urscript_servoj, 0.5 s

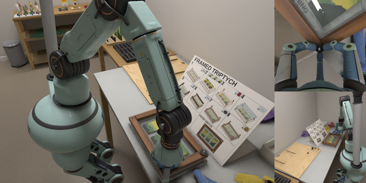R joints 65 37 108 13 33 -11, 178 -438 858, 0 0 -100, 42 -91 0, 20, tips 0 -20 132, 16 8 132, -15 8 133. Torso joints 275. Base. Camera -69 -740 1478, 34 73 -59, 91 -42 -1
servoj([1.1360, 0.6407, 1.8885, 0.2354, 0.5697, -0.1973])
rq_move(219)
set_thumb([0.000, -0.020, 0.132])
set_index([0.016, 0.008, 0.132])
set_middle([-0.015, 0.008, 0.133])
set_torso([0.275])
set_base([0.000, 0.000, 0.0000])

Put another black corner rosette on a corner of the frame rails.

rq_move(209)
set_thumb([0.000, -0.023, 0.132])
set_index([0.019, 0.010, 0.132])
set_middle([-0.018, 0.010, 0.132])
